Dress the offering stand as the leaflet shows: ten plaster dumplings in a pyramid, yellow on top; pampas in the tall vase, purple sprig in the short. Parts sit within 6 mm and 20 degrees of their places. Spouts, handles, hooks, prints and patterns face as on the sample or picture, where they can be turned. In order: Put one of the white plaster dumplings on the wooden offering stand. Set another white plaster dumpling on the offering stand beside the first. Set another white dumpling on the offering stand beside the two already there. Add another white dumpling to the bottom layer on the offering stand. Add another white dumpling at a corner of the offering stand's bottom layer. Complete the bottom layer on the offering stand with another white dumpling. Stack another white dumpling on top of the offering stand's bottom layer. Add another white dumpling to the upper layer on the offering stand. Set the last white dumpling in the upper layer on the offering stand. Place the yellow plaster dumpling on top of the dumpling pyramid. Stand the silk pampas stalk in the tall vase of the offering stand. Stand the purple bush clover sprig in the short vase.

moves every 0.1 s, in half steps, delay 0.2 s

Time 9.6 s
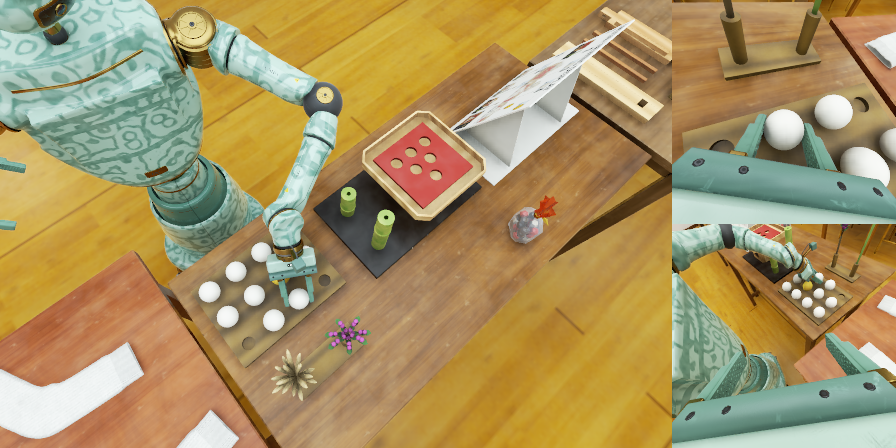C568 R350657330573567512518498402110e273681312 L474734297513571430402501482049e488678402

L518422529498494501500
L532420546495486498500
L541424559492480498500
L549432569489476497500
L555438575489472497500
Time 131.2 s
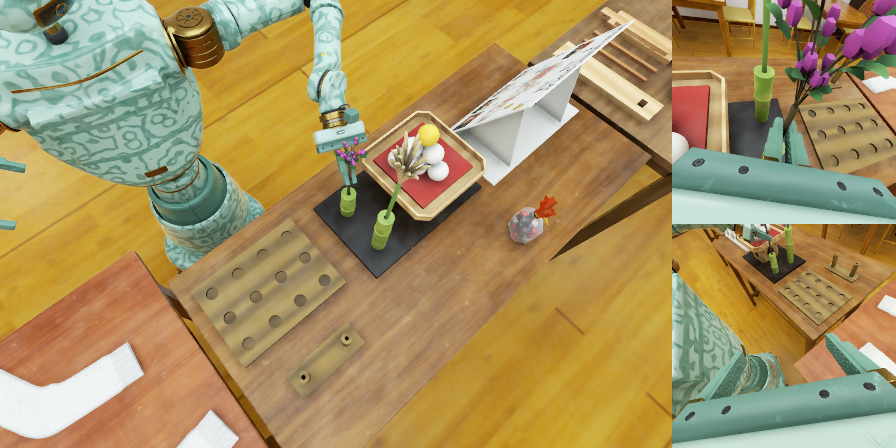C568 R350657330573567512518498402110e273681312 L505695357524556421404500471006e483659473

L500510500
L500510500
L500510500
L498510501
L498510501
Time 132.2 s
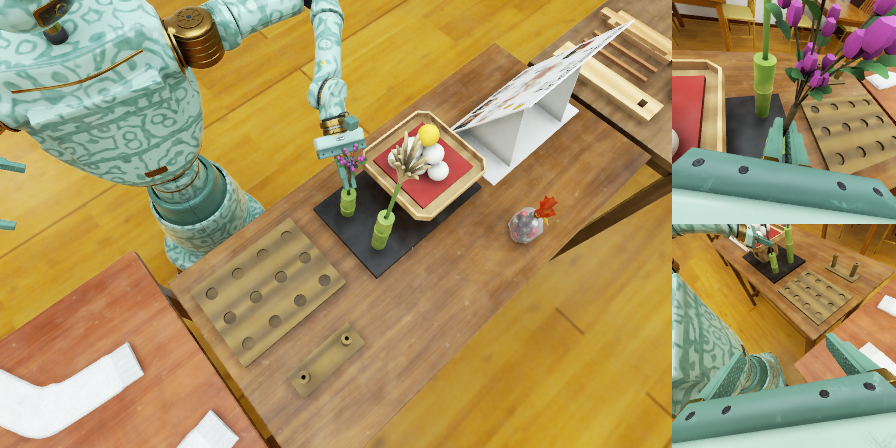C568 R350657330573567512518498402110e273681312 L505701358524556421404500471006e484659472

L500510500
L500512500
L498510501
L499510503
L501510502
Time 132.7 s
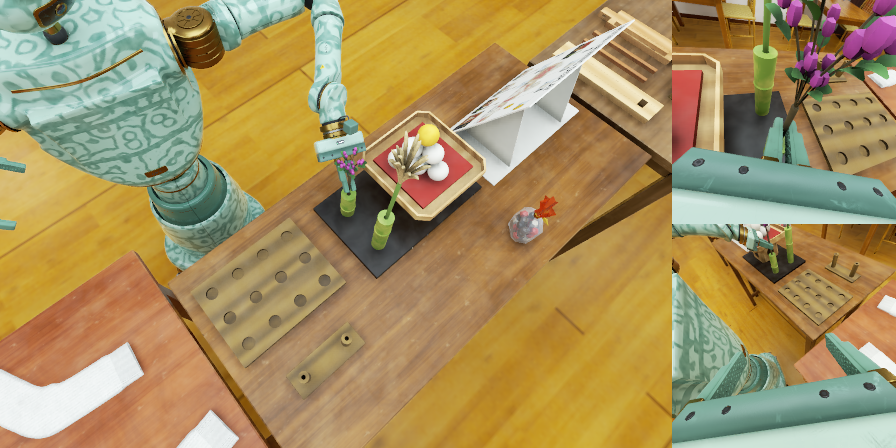C568 R350657330573567512518498402110e273681312 L505704357524556421404500471006e484659471

L500510500
L498510501501500502500
L500500500500500500500
L500500500
hold
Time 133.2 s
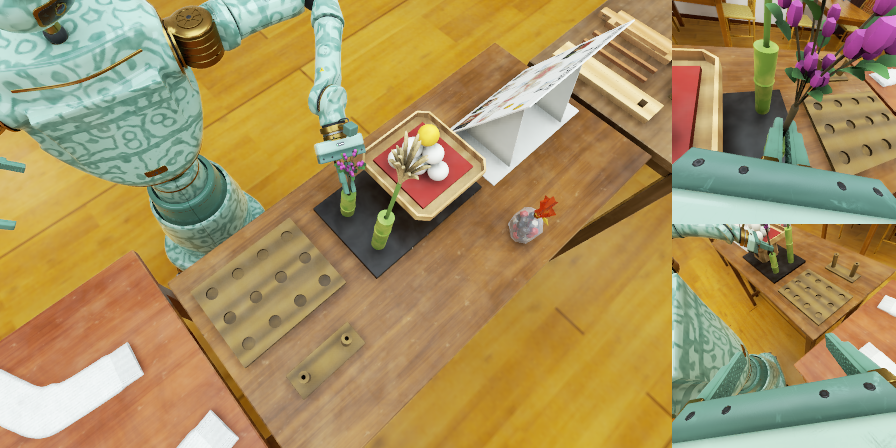C568 R350657330573567512518498402110e273681312 L505706358525555420404500471006e484659471

hold
hold
hold
L498500501501500502540
L498500501501500502540
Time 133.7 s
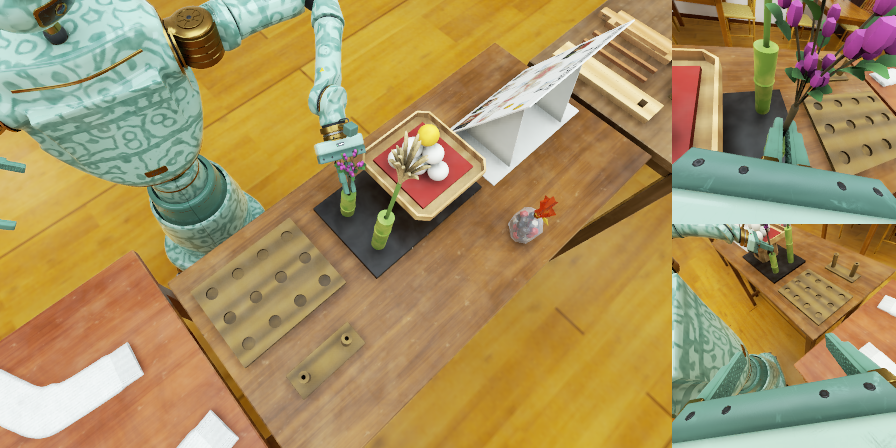C568 R350657330573567512518498402110e273681312 L505706358524556421404500471006e484659471

L500498500500500500540
hold
hold
hold
L499498503
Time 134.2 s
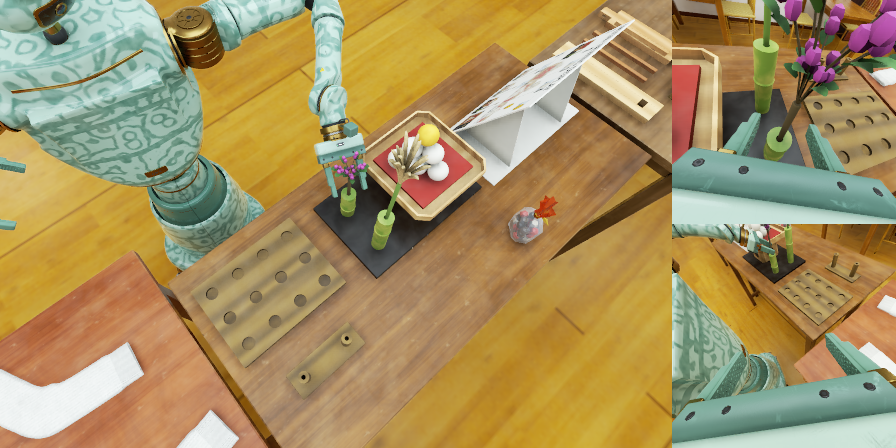C568 R350657330573567512518498402110e273681312 L505706358524556421404500471064e484659471

L496490514
L489478531
L484466545
L480454554
L480442559501500502500e449486557
L481434561503498501500
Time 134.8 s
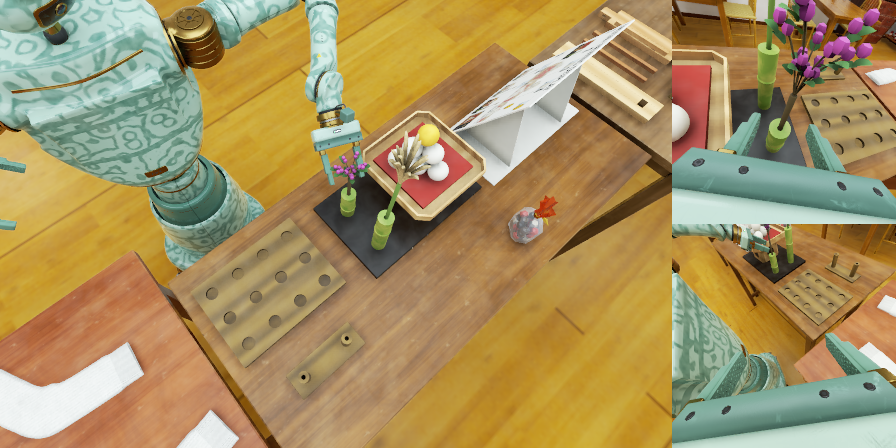C568 R350657330573567512518498402110e273681312 L503702364524556421404500471064e480658477

L491428562503498501500
L505428563505498502500e448478542
L524428557506500503500e464488526
L538426550507500505500
L543426538509502504500
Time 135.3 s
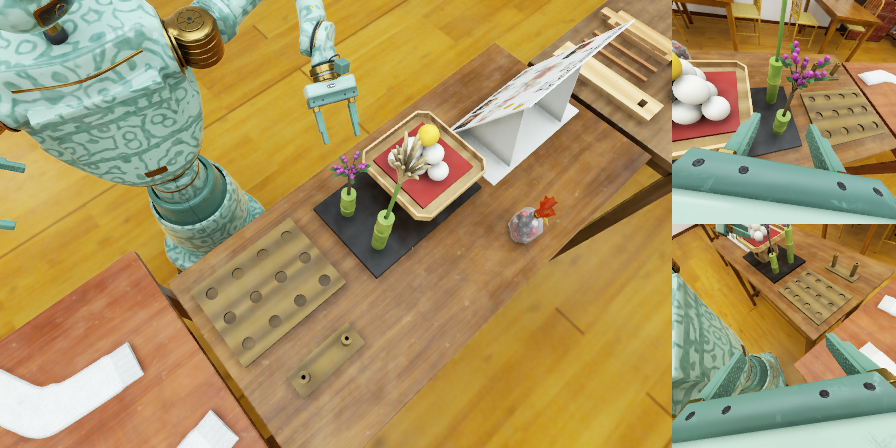C568 R350657330573567512518498402110e273681312 L501682382526559423405500469064e465652492

L544426526508504502500
L538432516505502502500
L533442510503500501500e529508478
L521462505e523514483
L509484500500500500500e511508492
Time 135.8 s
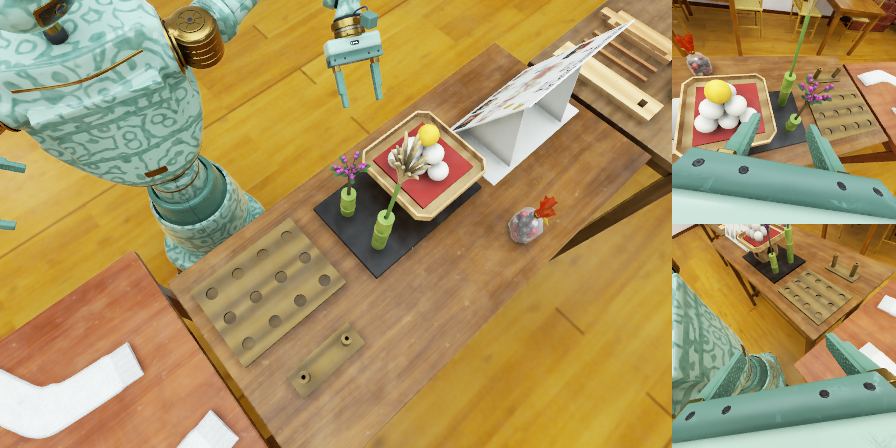C568 R350657330573567512518498402110e273681312 L512663390522565427405499470064e466649491

hold
L498500501
hold
hold
hold
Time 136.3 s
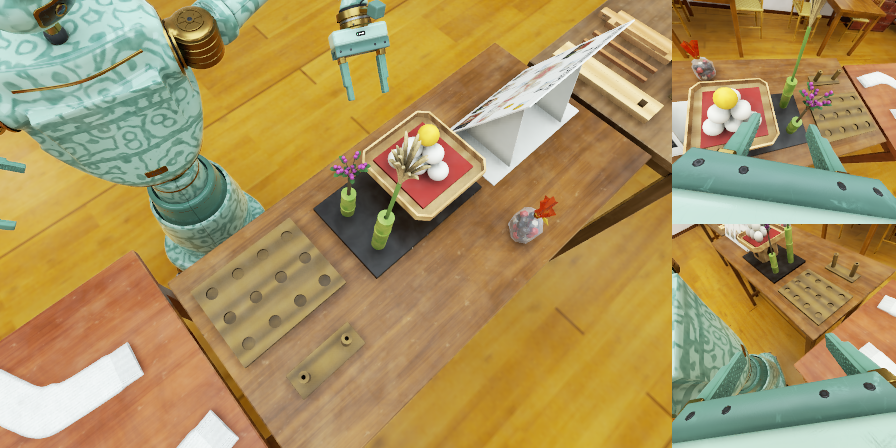C568 R350657330573567512518498402110e273681312 L514659390522565427404499470064e469651489

hold
hold
hold
hold
hold
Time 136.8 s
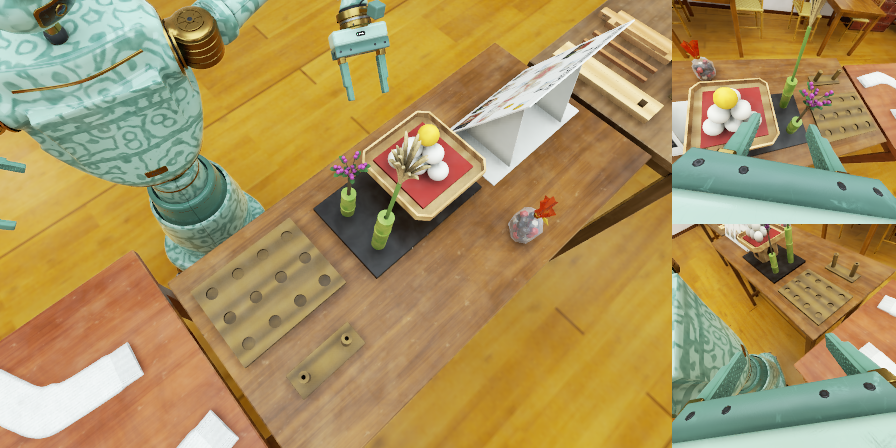C568 R350657330573567512518498402110e273681312 L514659390522565427404499470064e469651489

hold
hold
hold
hold
hold
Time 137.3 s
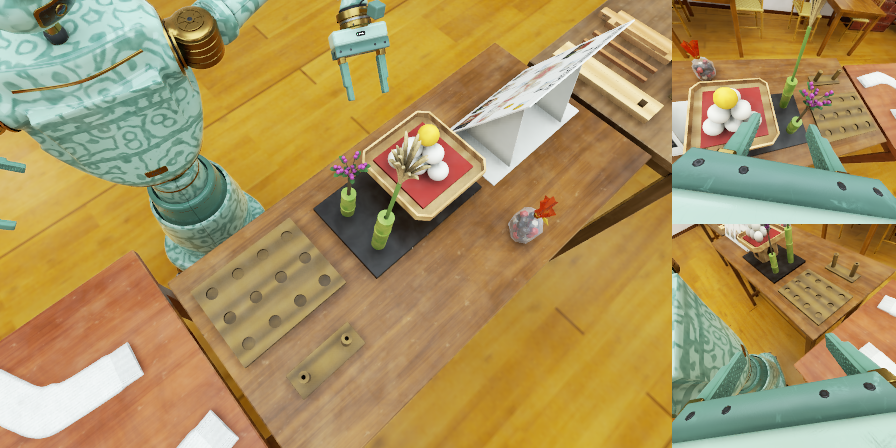C568 R350657330573567512518498402110e273681312 L514659390522565427404499470064e469651489

done
